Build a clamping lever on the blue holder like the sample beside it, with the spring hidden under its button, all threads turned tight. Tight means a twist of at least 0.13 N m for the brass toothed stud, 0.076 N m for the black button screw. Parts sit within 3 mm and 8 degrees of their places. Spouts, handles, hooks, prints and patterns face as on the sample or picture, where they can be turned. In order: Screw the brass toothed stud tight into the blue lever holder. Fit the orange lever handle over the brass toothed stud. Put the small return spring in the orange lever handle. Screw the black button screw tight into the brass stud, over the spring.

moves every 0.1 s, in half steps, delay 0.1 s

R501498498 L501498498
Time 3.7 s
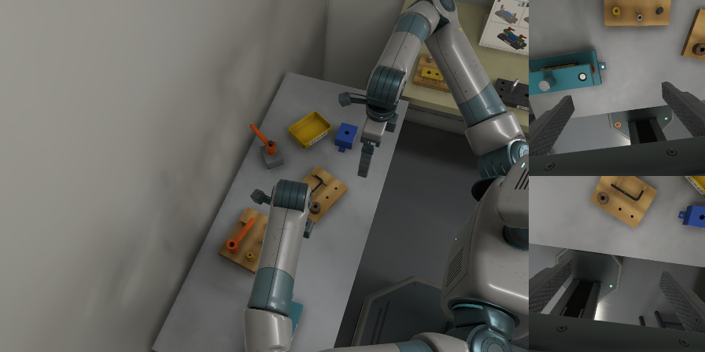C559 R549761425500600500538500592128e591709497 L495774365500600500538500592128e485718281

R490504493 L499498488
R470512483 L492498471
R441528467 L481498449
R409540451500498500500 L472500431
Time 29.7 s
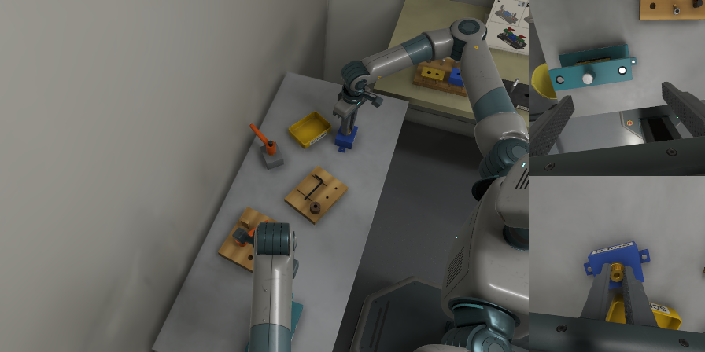C559 R547828494500600500423500436018e629750514 L486774342500600500538500592128e489723259

R499496498500648500500e496496499
R499496498500648500500
R499496498500650500500
R499496498500650500500
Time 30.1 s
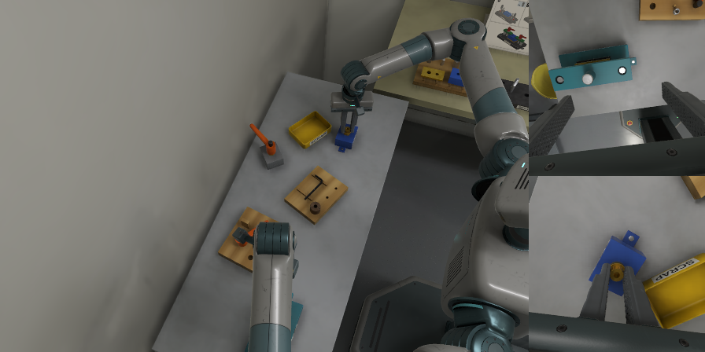C559 R547828494500600500401500512019e629750514 L486774342500600500538500592128e489723259

R499496498500642500500
R499498498500604500500
hold
hold
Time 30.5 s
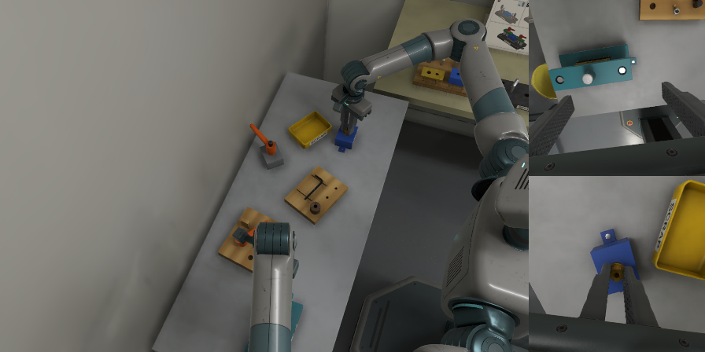C559 R546828494500600500437500578019e629751514 L486774342500600500538500592128e489723259

R502498499
hold
R502498499500504500500
hold
R502498499500504500513
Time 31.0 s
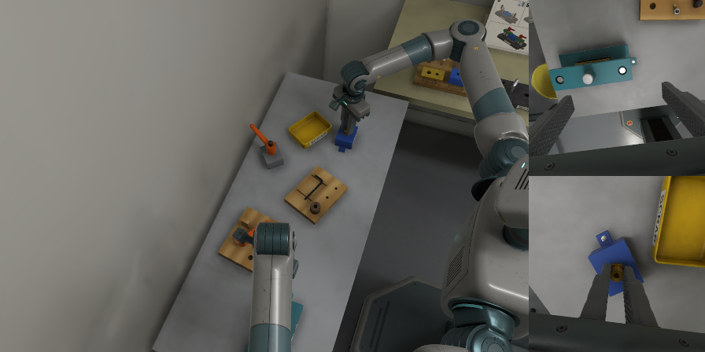C559 R546828494500600500445500583018e629751514 L486774342500600500538500592128e489723259

hold
hold
hold
hold
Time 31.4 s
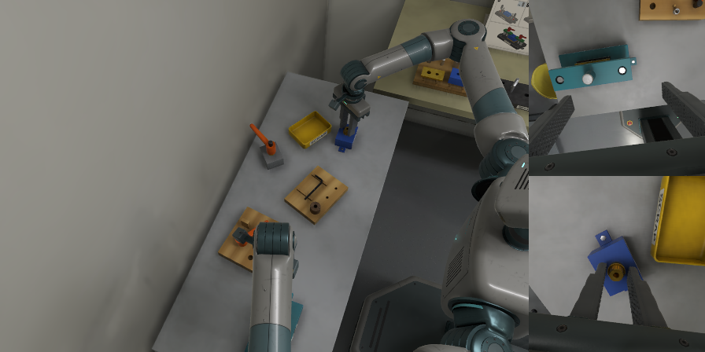C559 R546828494500600500446500584031e629751514 L486774342500600500538500592128e489723259

hold
L497508518500498500500
L491520542500494500500
L483536580500482500500
L477550608500468500500
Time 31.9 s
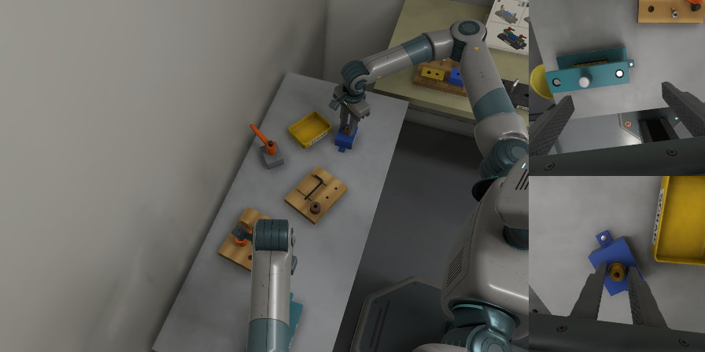C559 R546828494500600500446500584031e629751514 L485775346500600500536500593128e488723261

L471560631500450500500e466510624
L467566642501438502460e471512633
L466568645501430502460e478514641
L467568647502426501460
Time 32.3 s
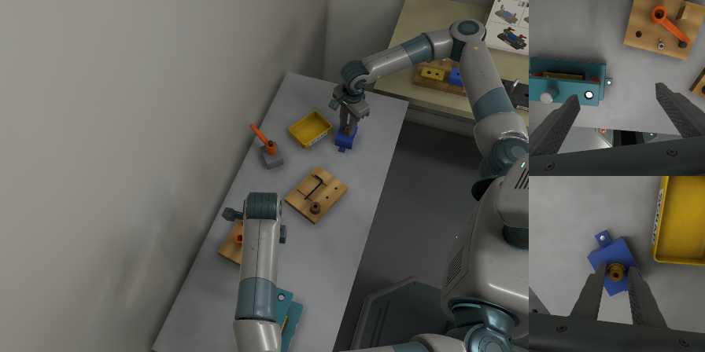C559 R546828494500600500446500584031e629751514 L480785367501600499509501600095e483725280

L466572645502424501460
L467576642503424503460
L469586632501426504474
L472596620501432504500
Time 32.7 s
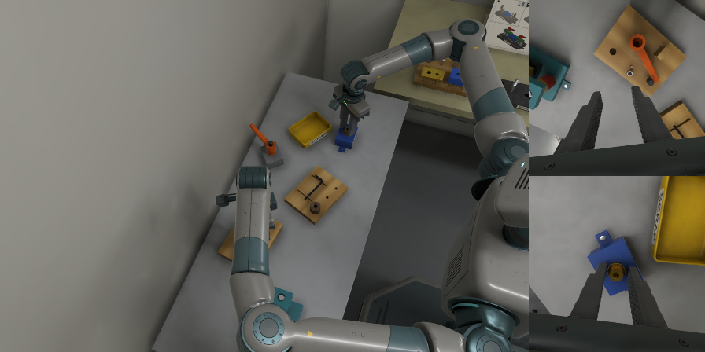C559 R546828494500600500446500584031e629751514 L475797391501600499468501595029e481729303

L479602593502444501500
L485600565502460501500
L491588534502476501500
L496570514502488501500
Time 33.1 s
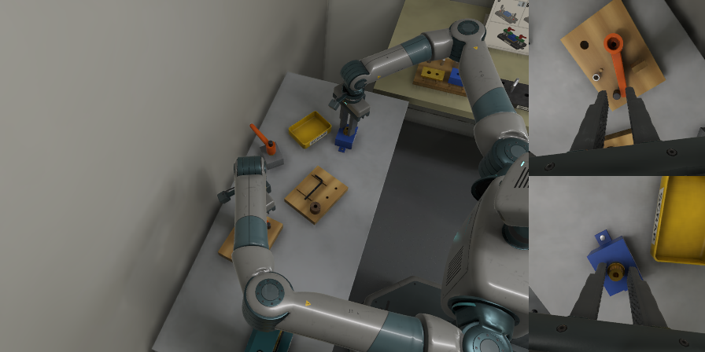C559 R546828495500600500446500584031e629751514 L471814406501600499441501581026e482738321

L499542504
L500520500
hold
hold
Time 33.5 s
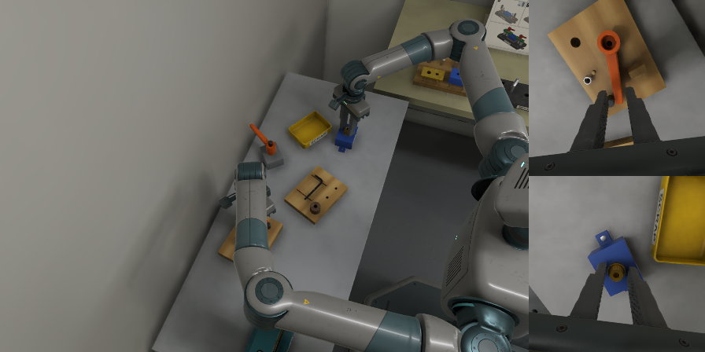C559 R546828494500600500446500584031e629751514 L471821408500600500438500579026e482743323

hold
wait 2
L500498494
L500498492
hold
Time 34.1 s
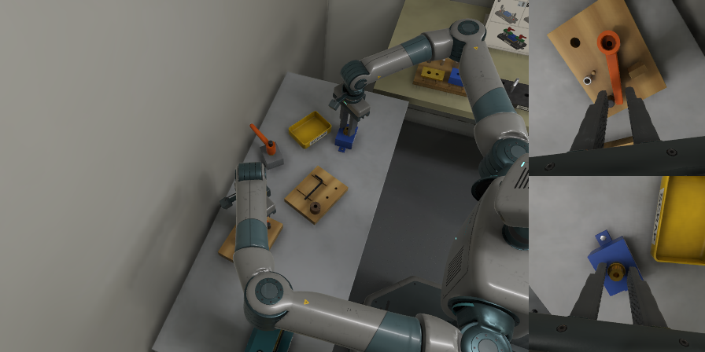C559 R546828494500600500446500584031e629751514 L471821407500600500438500579026e482744323

hold
hold
hold
L501514498
L500530500
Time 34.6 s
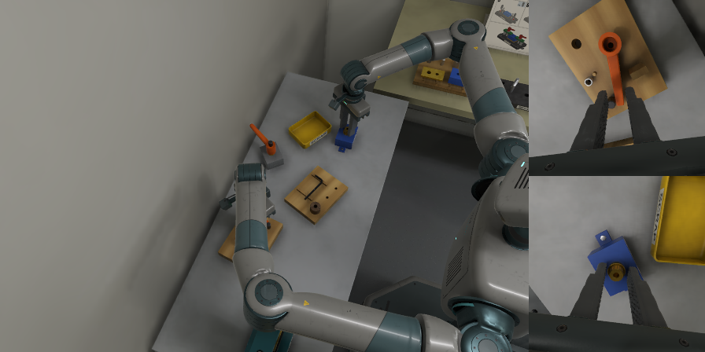C559 R546828494500600500446500584031e629751514 L470821407500600500438500579026e482744323

L500548500
L500552500
L501552498e501526512
Re492496500 L501546498e503522510
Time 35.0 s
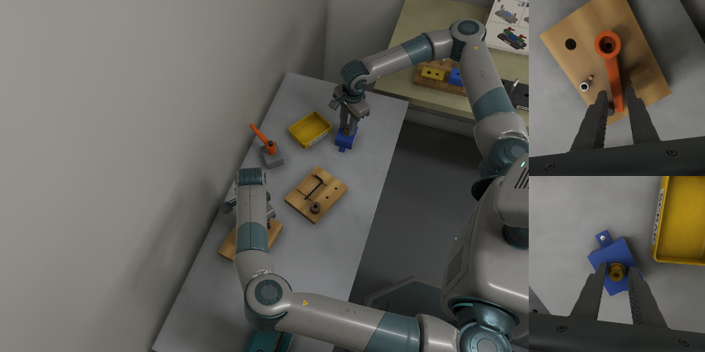C559 R546828494500600500446500584031e629751514 L470829407501600500438500579026e482747323

L501530498e502518506
L501514498e501514504
Le501508504
hold
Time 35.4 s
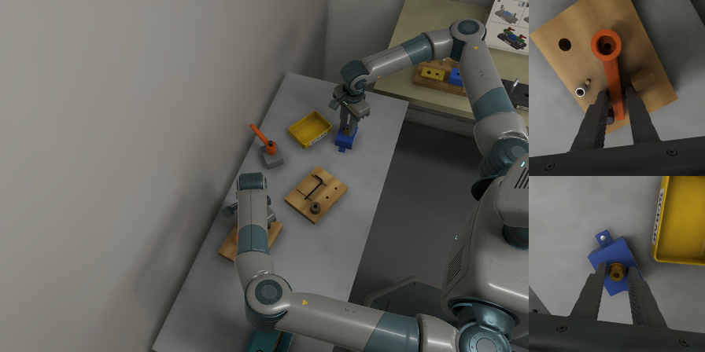C559 R546828494500600500446500584031e629750514 L470834407500600500438500579026e482750324

hold
R501496498502500499519 L501498498501500502474
hold
hold
hold
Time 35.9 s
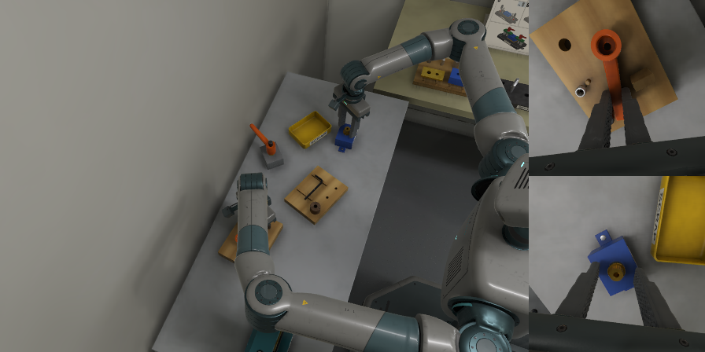C559 R546828494500600500446500584050e629750514 L470834407500600500438500579015e482750324

R501484498 L501488498
R501462498 L501470498
R496426493497498503500 L501440498
R489392484489496505500e504466499 L503410497502498499500
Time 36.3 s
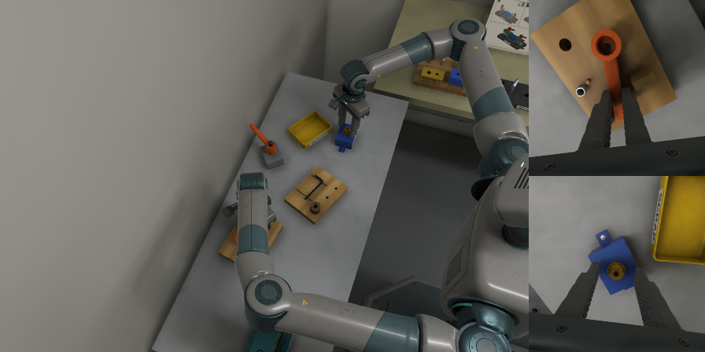C559 R546826494500600500446500584050e629750514 L470833407500600500438500579015e482749324

R479376471476490511500 L507386502511496495500
R469376457462484519500 L515378510523490487500
R459390445449480527500 L521380515536486481500
R453404436444478530500 L524392520545482475500
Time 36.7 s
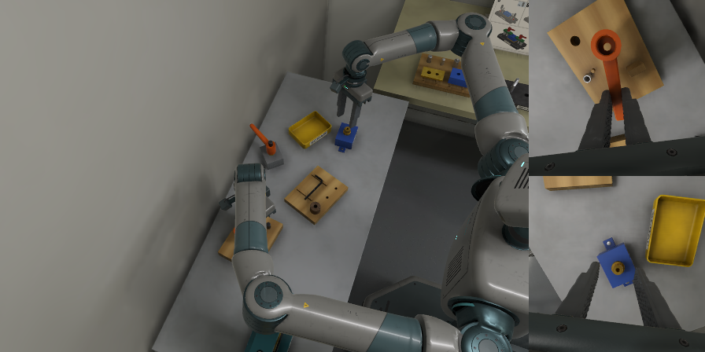C559 R543808491495599489442506581050e630745514 L471817408502600505436497577015e481742320

R447412432441478535500 L527402521550482471500
R444420428442478537500 L527408523551482469500
R442424427442480539500 L529408523551482469500
R440426428445482541500 L532408524551482467500e494530427
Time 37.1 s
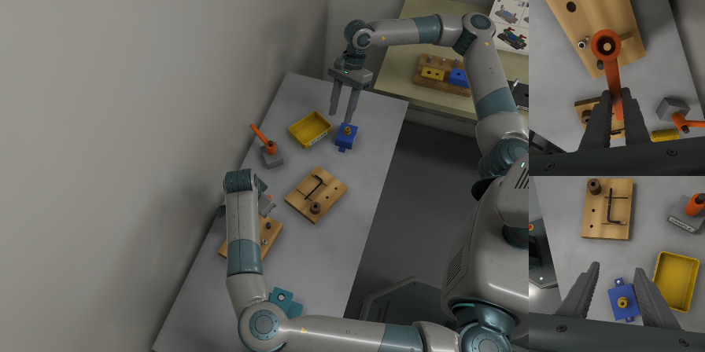C559 R535794481481588457430518569050e632746514 L475800412514594532428488568015e479742306

R439430426445484542500 L534408524549484467500
R441434423446484544500 L534408524548484466500
R440438421445486547500 L536408523548486464500
R440438419445488547500 L536406525549488461500
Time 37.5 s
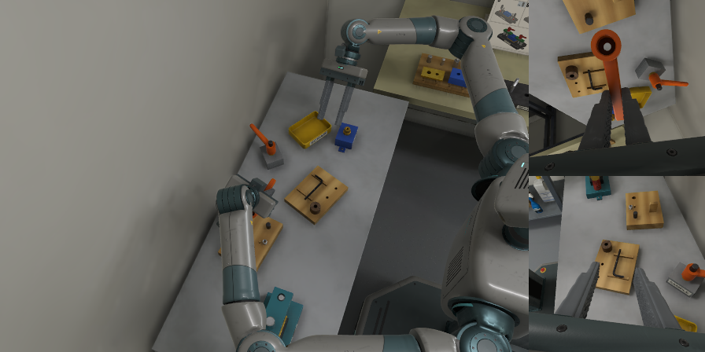C559 R525783469469565431419520555050e631749514 L480786416526578558419485557015e478746294

R438442422447492548500 L536406523549488461500
R440444421447494548500 L536406523549490461500
R439446417447496548500e455558494 L538404523547490460500
R435448408449498548500 L540402522547492460500
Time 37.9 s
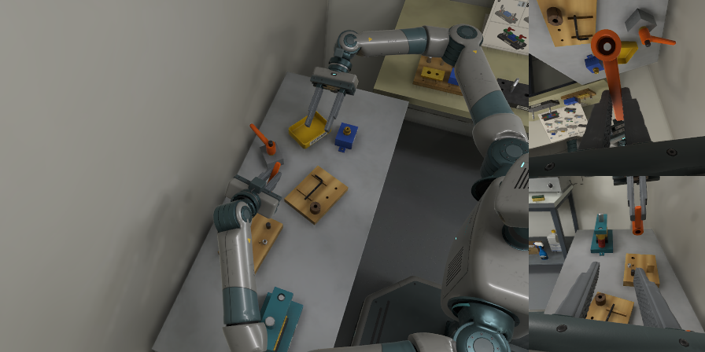C559 R515773456461532413411512544050e627756514 L486771421535552578412489547015e479756287

R433452403458498541500 L539402520544494463500
R436462400469500530500 L539406520535496469500
R445472408 L538416516525498478500
R459482422 L533430514
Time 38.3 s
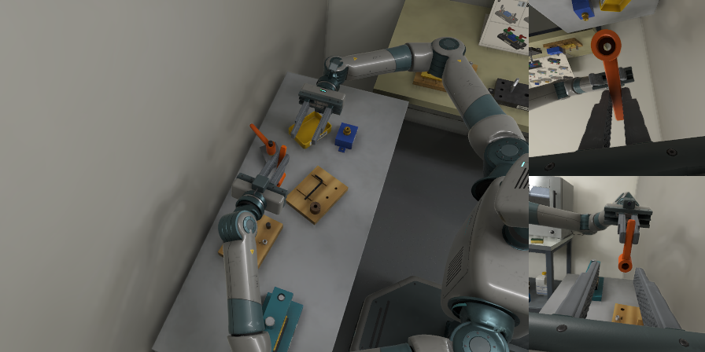C559 R504766441459499409409502541050e616766512 L492755425540524589409497542015e479766285

R474488445497502503500 L526452509507500494500
R489492468 L516470504
R498496484
R500498494500500500500 L503494497502500499500
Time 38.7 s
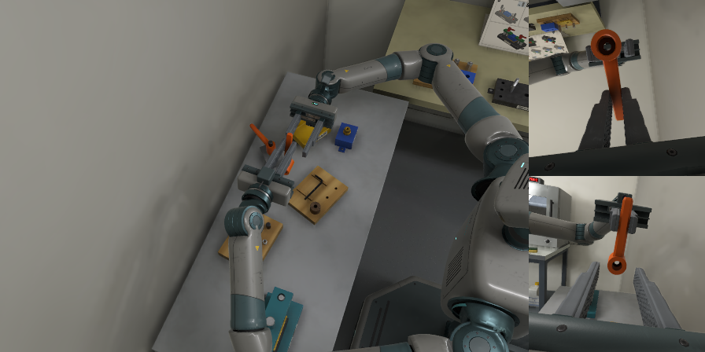C559 R498763431459495409409500541050e610769511 L496746427541517590409500541015e479765287

L501498498
hold
R500498494
R495496483502500499500
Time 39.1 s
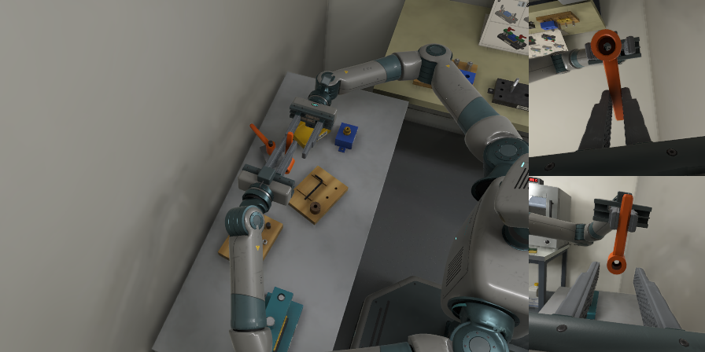C559 R498763431459495409409500541050e609769511 L496746427541516590409500541015e479765287

R489492470504498499500
R484492457
R480492452
R482494451
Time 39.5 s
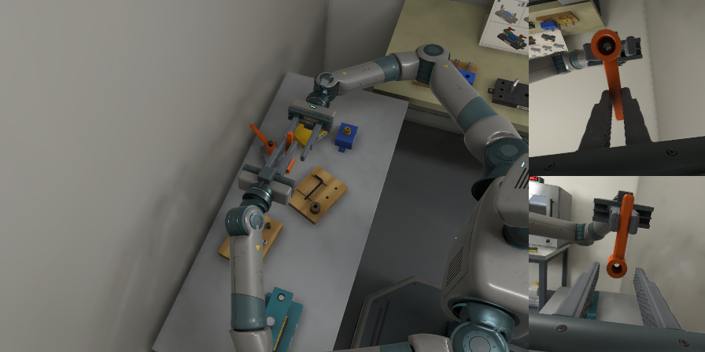C559 R496763427459496409409500541050e606769510 L496746427541516590409500541015e479765287

R486496458
R492498471
hold
hold
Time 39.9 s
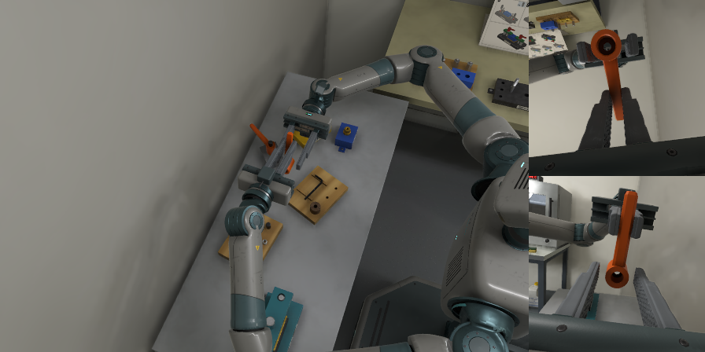C559 R494762420460496409409500540050e602769509 L496746427541516590409500541015e479765287

hold
hold
R501498498500500500460
R501498498500500500460
R501498498500500500461
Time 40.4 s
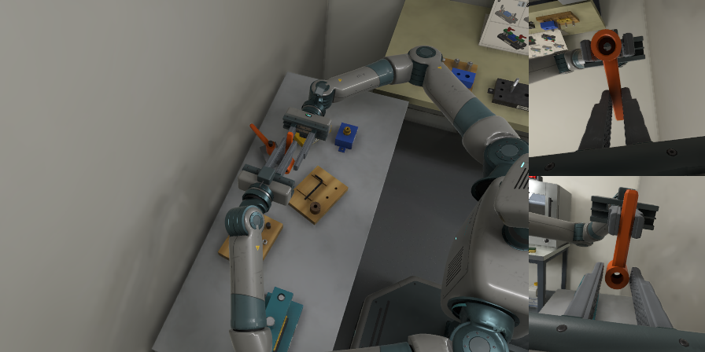C559 R493762420459496409409500541031e601769509 L496746427541516590409500541015e479765287

hold
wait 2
L503498497500500500525
hold
hold
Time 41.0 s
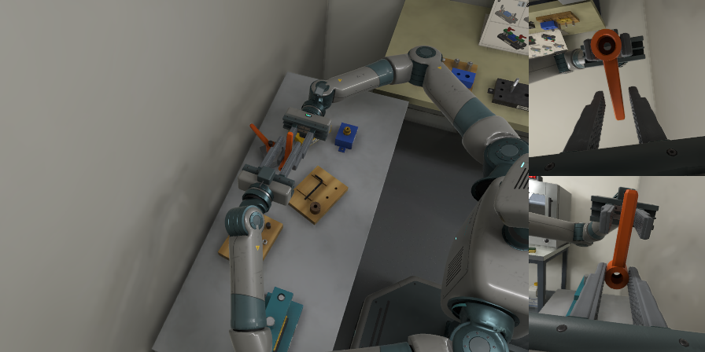C559 R493763420459496409409500541031e601769509 L496746427541516590409500541040e479765287

hold
R507498509 L496496485
R517498531 L488492464
R534502561508500506500 L475492428497500503500
R553508591522500519500 L466494393492500508500e510482418
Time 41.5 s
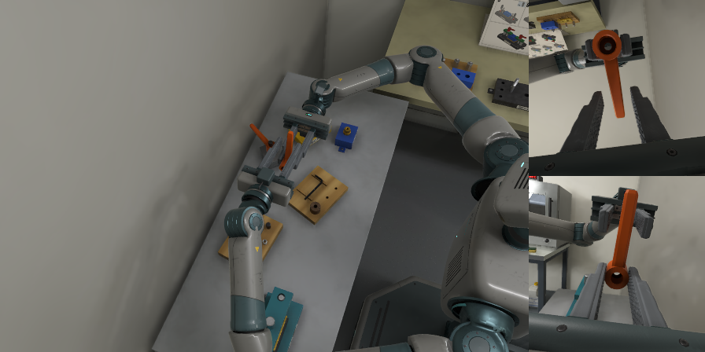C559 R494763422459496409409500541031e603769509 L496746425541516590409500541040e479765286

R565514604543498536500 L464500373481502520500
R566518602565494554500 L467506368468506532500
R561522591581486566500 L473516375456508542500
R556526580589480572500 L475524382447510546500
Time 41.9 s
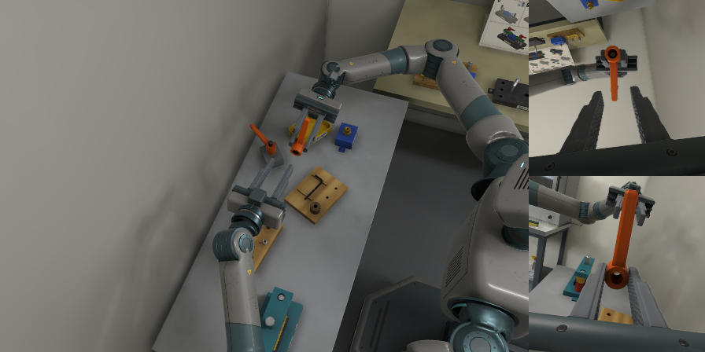C559 R503765437460507409410478538031e615765512 L490746407539527588409495542040e481759271

R552528575591472572500e529460506 L477528388445512547500
R552530573589464572500e526464505 L479528388442514545500
R554530572588456569500e518468503 L482528386442516545500
R556532572587450565500e513472503 L486530383442516544500
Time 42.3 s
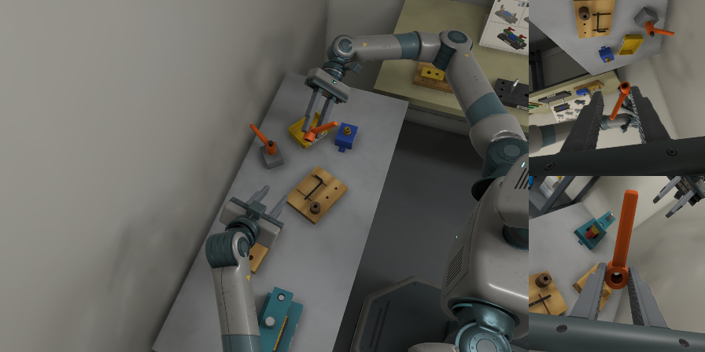C559 R512769450463537415427432503031e621758514 L486750389533560573415486550040e483744265

R555532570584442561500e509476502 L488530383442518544500
R555534570583436558500 L488530383441520542500
R555536570581428552500 L490530384441522540500
R555538570580424548500 L490530384439522536500
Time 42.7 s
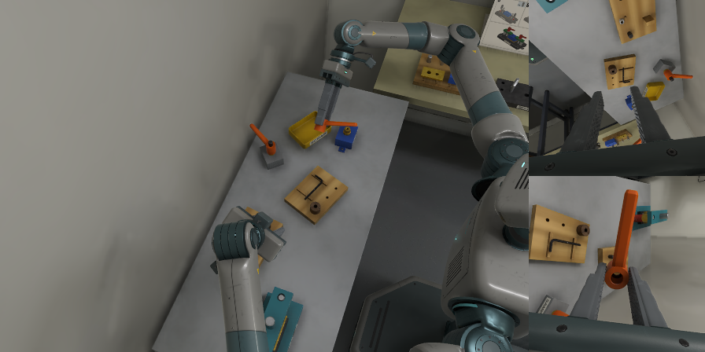C559 R521775462469563429463423448031e624754514 L483755370521586546424484563040e485732263

R556540567576418541500 L493530381441522533500e510452507
R556544567572412536500 L495530379444520528500e518450489
R556546565571408530500 L499528388457516523500e524452475
R555550563569404522500 L501524406471512514500e528456461
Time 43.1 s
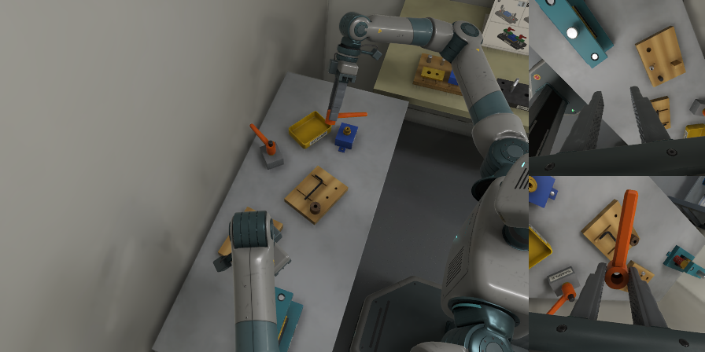C559 R530782474478583449512451414031e626752514 L482760352506599514435493575040e487723263

R552554560565400517500 L504518432483506507500e523472464
R549558557563398509500 L504510462e514484477
R549570555559396502500
R549586557555398495500
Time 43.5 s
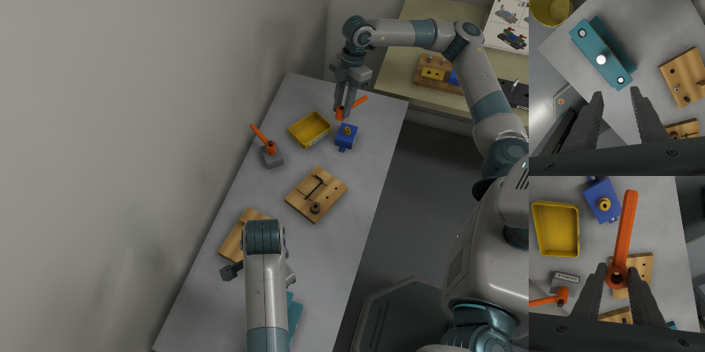C559 R538791484489596475563487424031e626752514 L482764339500600500439500579040e492718257

R543600550543412490500
R536608538529440492500
R523602523515466494500 L501500498
R513586509
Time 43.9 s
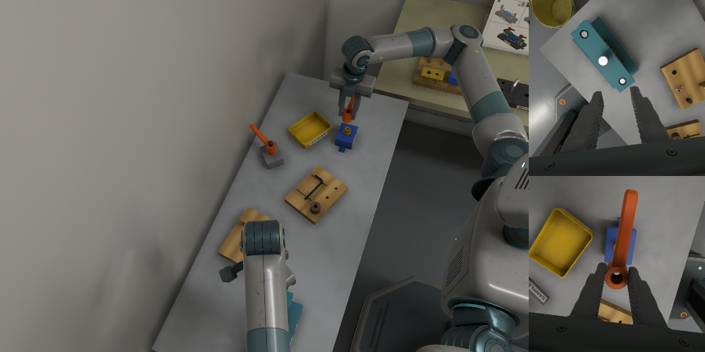C559 R545807493499600498593500463031e627755514 L482764339500600500439500579040e492717257

R507560502
hold
R501510498 L501498498
hold
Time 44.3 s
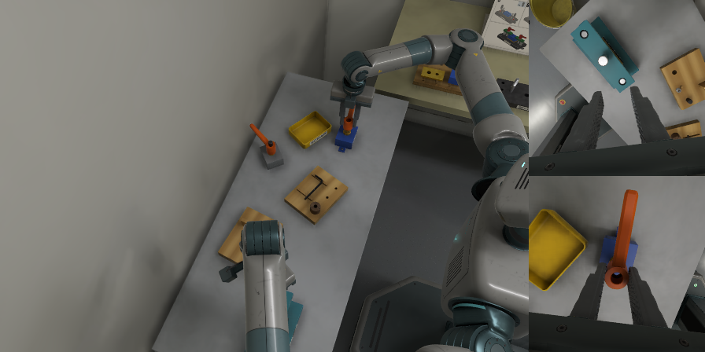C559 R547819494501600500595500469031e629759514 L482764339500600500439500579040e492717257

hold
hold
R499502498
R500508500e498498501
R500514500
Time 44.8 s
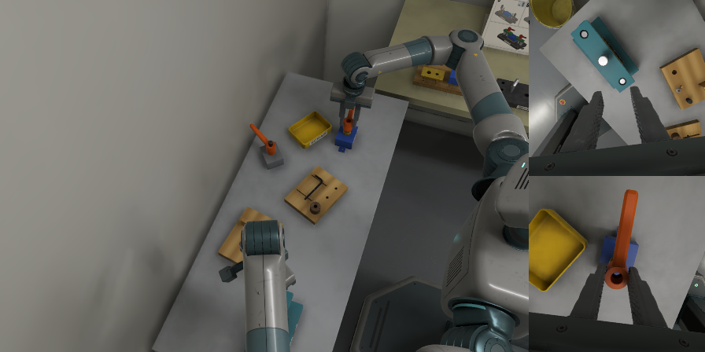C559 R546820494500600500595500469031e629759514 L482764339500600500439500579040e492717257

R502514499
R502514499
R501514498
R501516498
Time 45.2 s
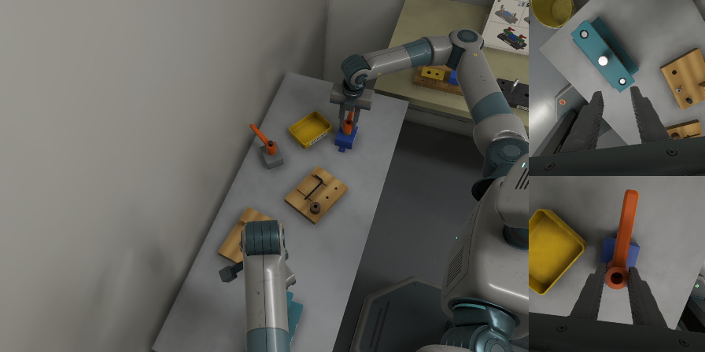C559 R546823495500600500595500469031e629759514 L482764339500600500439500579040e492717257

R501514498
hold
hold
hold
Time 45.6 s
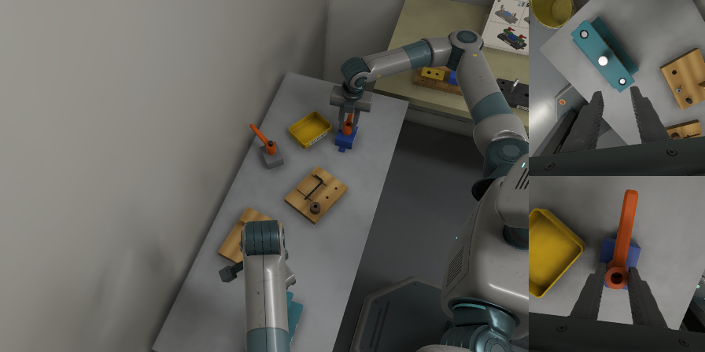C559 R546825495500600500595500469031e629760514 L482764339500600500439500579040e492717257

R501500498502500499517
hold
hold
hold
hold
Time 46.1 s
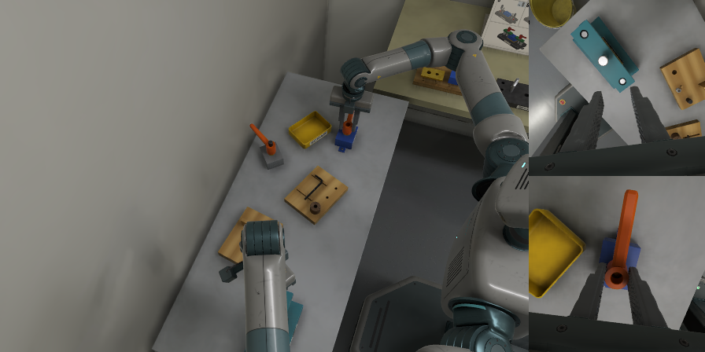C559 R546825494500600501595500469031e629760514 L482764339500600500439500579040e492717257

hold
hold
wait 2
R502474499501498502500
R499448496500496500500
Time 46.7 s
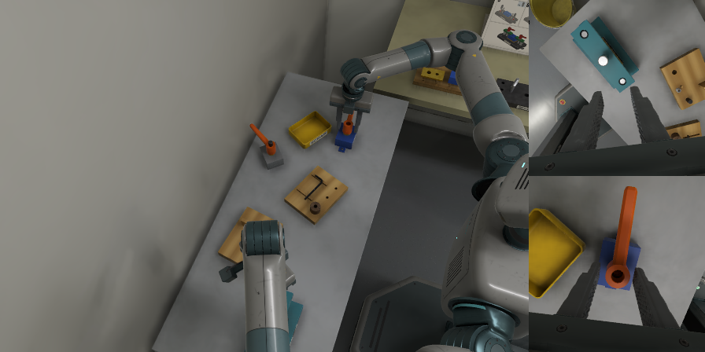C559 R546825494501600501595500469048e629760514 L482764339500600500439500579040e492717257

R486416479500488500500
R470398452500478500500
R444406420500462500500
R426426392500448500500e380480486
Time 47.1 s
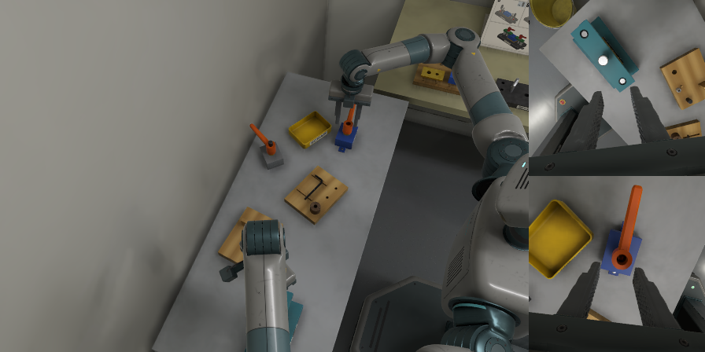C559 R544812491500600501597500476048e626758514 L482764339500600500439500579040e492717257

R412454371499436498500e356486476
R406472365499430498500
R404486361499428498500
R404494361498426501484e352492448
